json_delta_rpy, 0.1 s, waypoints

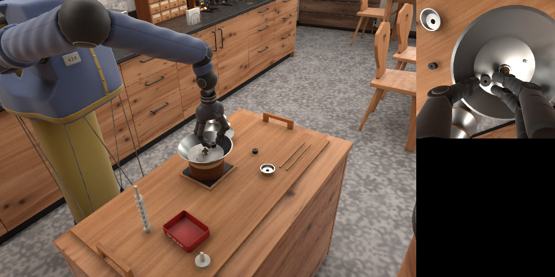R 707 79 141, 1 0 -100, -62 -79 -1, 23, tips 0 -24 176, 15 22 178, -15 22 178. Base. Camera 1296 -821 863, -47 69 -55, 85 51 -8

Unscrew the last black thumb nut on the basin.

{"arm": {"position": {"x": -0.4, "y": 0.8, "z": -1.2}, "rotation": {"roll": 0.1, "pitch": 0.2, "yaw": -34.9}, "thumb": {"thumb_x": 0.0, "thumb_y": 0.1, "thumb_z": 0.1}, "index": {"index_x": 0.0, "index_y": 0.1, "index_z": -0.1}, "middle": {"middle_x": 0.0, "middle_y": -0.3, "middle_z": -0.1}}, "base": {"forward": -0.1, "left": -0.1, "turn_left": 0.0}}
